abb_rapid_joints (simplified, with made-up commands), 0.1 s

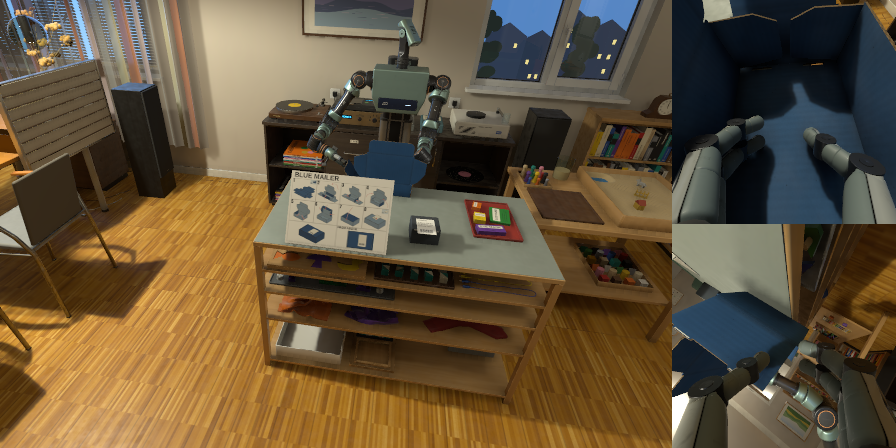R joints 6 31 88 99 -74 152, 518 -221 872, 32 88 -35, -81 6 -59, 32, tips 0 -25 145, 12 24 147, -12 24 147. L joints 37 -9 60 34 -91 -1, 604 6 822, 2 -66 -75, -99 9 -11, 42, tips 0 30 146, 12 -30 147, -12 -28 146. Torso joints 676. Base. Camera 2476 37 1754, -83 -13 -54, -18 98 3
T_ROB_R: MoveAbsJ [5.9,31.4,87.9,98.8,-74.1,152.0], v10, fine, tool0;
T_ROB_R: g_MoveTo 31.5;
T_ROB_R: Set_thumb [0.0,-24.6,145.0];
T_ROB_R: Set_index [11.5,24.1,146.9];
T_ROB_R: Set_middle [-11.5,24.0,147.0];
T_ROB_L: MoveAbsJ [36.9,-8.6,59.5,34.4,-91.0,-0.6], v10, fine, tool0;
T_ROB_L: g_MoveTo 42.2;
T_ROB_L: Set_thumb [0.0,30.2,145.6];
T_ROB_L: Set_index [11.5,-29.7,146.7];
T_ROB_L: Set_middle [-11.5,-28.5,146.2];
Set_torso [675.5];
Set_base [0.0,0.0,0.0];

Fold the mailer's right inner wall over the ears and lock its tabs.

T_ROB_R: MoveAbsJ [8.9,30.0,87.8,95.1,-77.6,149.0], v150, fine, tool0;
T_ROB_R: g_MoveTo 32.9;
T_ROB_R: Set_thumb [0.0,-26.0,145.7];
T_ROB_R: Set_index [11.5,23.7,146.7];
T_ROB_R: Set_middle [-11.5,24.1,147.0];
T_ROB_L: MoveAbsJ [36.9,-8.5,57.5,33.9,-89.7,-1.4], v150, fine, tool0;
T_ROB_L: g_MoveTo 49.2;
T_ROB_L: Set_thumb [0.0,33.6,146.6];
T_ROB_L: Set_index [11.5,-29.4,146.8];
T_ROB_L: Set_middle [-11.5,-34.1,148.1];
Set_torso [674.6];
